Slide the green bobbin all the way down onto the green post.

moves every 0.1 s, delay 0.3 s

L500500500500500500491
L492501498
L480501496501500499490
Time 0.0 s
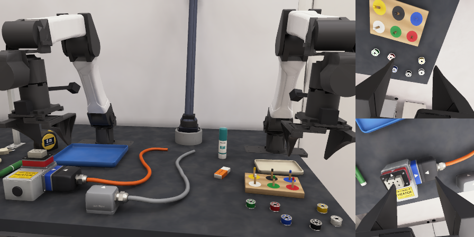C513 R427555414502600502599499490075 L573556397499600501599501488075

L467504492501500498500
L458509489501500498491
L455516488500500498500
L454523485499500498491
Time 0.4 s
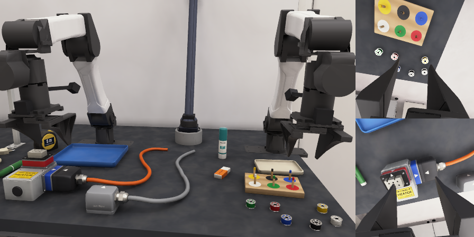C513 R427555414502600502599498490075 L569556396499600501599501488057

L457526486499500498500
L461527488
L471526493
L483525497500500498500
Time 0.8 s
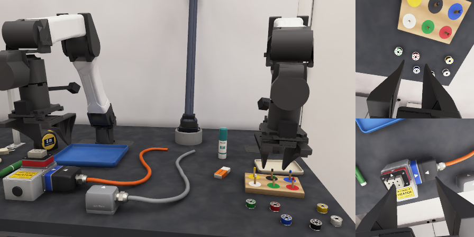C513 R427555414502600502599498490075 L551562391501600501599499488039

L492519499501500498500
L497514501
hold
hold
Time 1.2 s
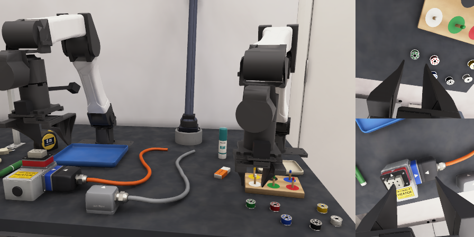C513 R427555414502600502599498490075 L542570389502600500599498488039

L500510500
L503517499
L506524497
L505527498
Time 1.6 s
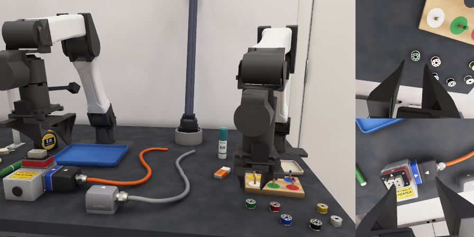C513 R427555414502600502599498490075 L542571389502600501599498488039

L505525498500500499496
L505520499
L505516499
L504511499
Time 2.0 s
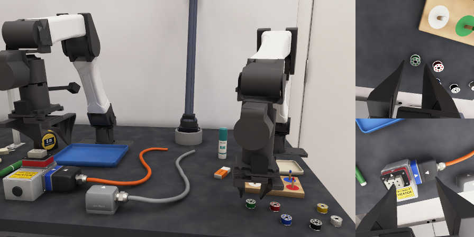C513 R427555414502600502599498490075 L542577389502600501599498488039

hold
hold
L504508500501500498466
hold
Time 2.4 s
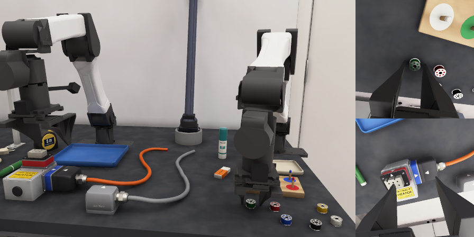C513 R427555414502600502599498490075 L542581389502600500599498488035

hold
hold
hold
hold
L503490498500500499500
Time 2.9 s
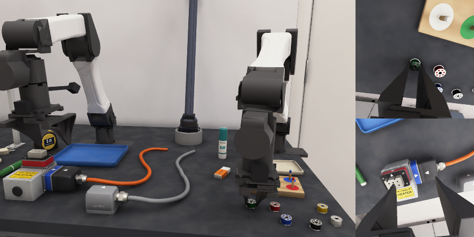C513 R427555414502600502599498490075 L543581389502600500599498488019

L503473498499500500500
L504461498
L507456500
L510460506498500501500
L512468513499500502500
L517479517498500503500
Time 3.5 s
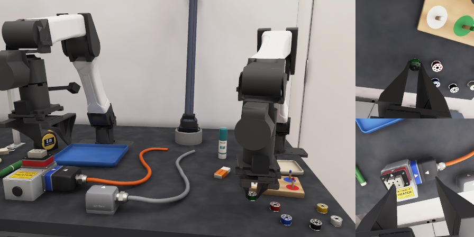C513 R427555414502600502599498490075 L543575389503600502599498488019

L521490521498500503500
L524497525
L523498524
L519499521
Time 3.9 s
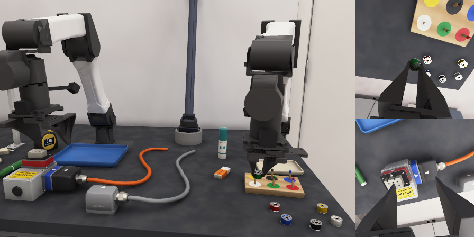C513 R427555414502600502599498490075 L547564393501600501599499488019

L515500516499500503500
L510502511
L507503506
L503506503500501501500
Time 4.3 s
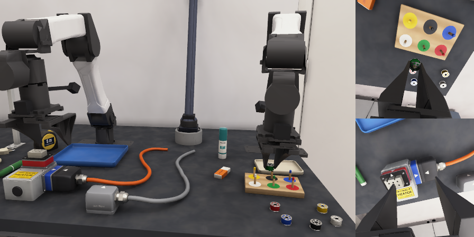C513 R427555414502600502599498490075 L556565402501600501599499489019

L501508502
L500506501500500501500
hold
L500501500500500501500
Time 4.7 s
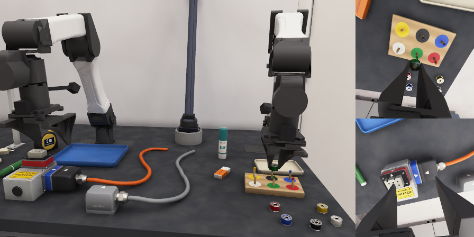C513 R427555414502600502599498490075 L559567406500600502599501488019

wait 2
L500503499
L501504499500499501500
L502505500
L502506500
hold
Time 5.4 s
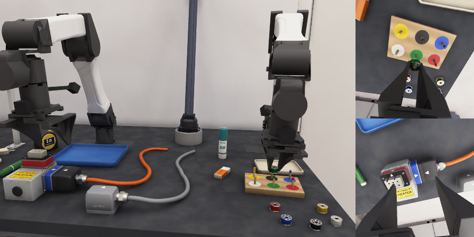C513 R427555414502600502599498490075 L559568406500600502599501488019

L501504499
hold
hold
hold
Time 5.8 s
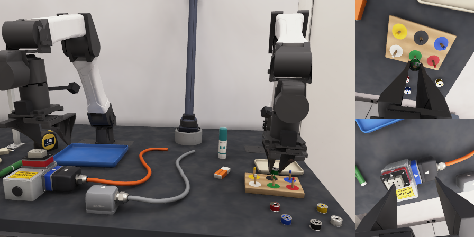C513 R427555414502600502599498490075 L560569406500600502599501489019

L500505499
L500506499
L500507499
L501508500
L501509501
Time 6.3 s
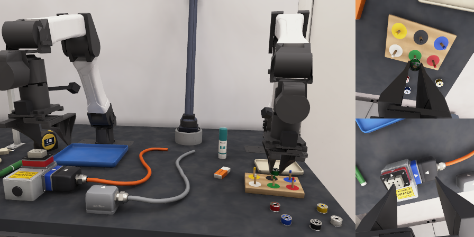C513 R427555414502600502599498490075 L560570406500600502599501489019

L501509501
L501508501
hold
hold
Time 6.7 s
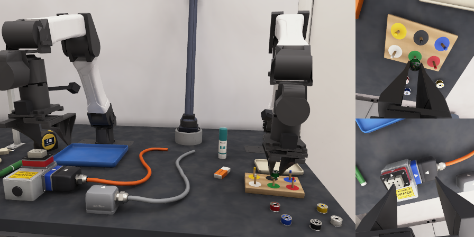C513 R427555414502600502599498490075 L560571406499600502599501489019

hold
L500510501
L500515501500500501500
L501517501
L500516501
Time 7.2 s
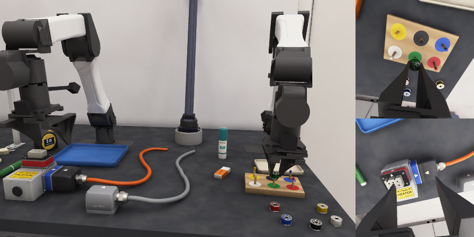C513 R427555414502600502599498490075 L560572406499600502599501489019

L500513501
L501510501
L501504500
L500499500500500501500
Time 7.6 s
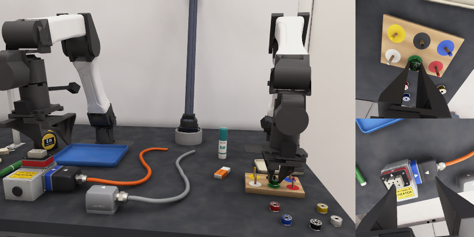C513 R427555414502600502599498490075 L560576406499600501599501489019

L500498500
L500498499
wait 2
L500498499500500500519
L501497500
L501492499
L500486498499500501500
L500476497
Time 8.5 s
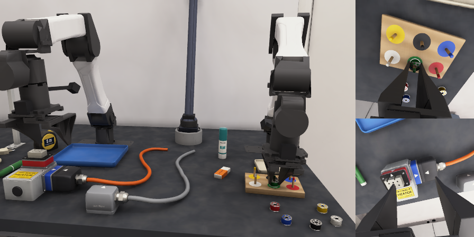C513 R427555414502600502599498490075 L560577406499600501599501489026

L500467497498500501500
L500459498
L500457499
L501464500
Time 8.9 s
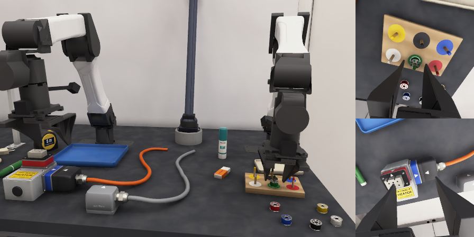C513 R427555414502600502599498490075 L560574406499600502599501489038

L502474500
L501484501
hold
hold
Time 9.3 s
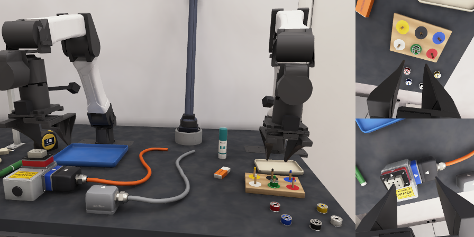C513 R427555414502600502599498490075 L560561406499600500599501489038

hold
hold
hold
hold
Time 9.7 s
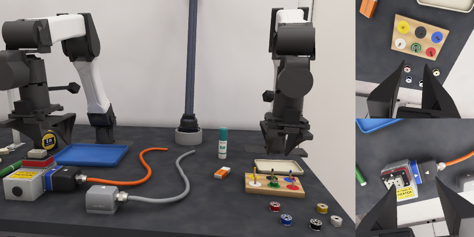C513 R427555414502600502599498490075 L560558406499600501599501489038

hold
hold
hold
hold
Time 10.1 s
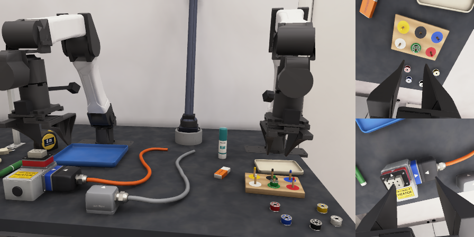C513 R427555414502600502599498490075 L560558406499600501599501489038

hold
hold
hold
hold
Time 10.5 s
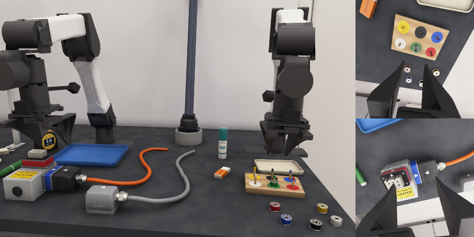C513 R427555414502600502599498490075 L560558406499600501599501489038

done
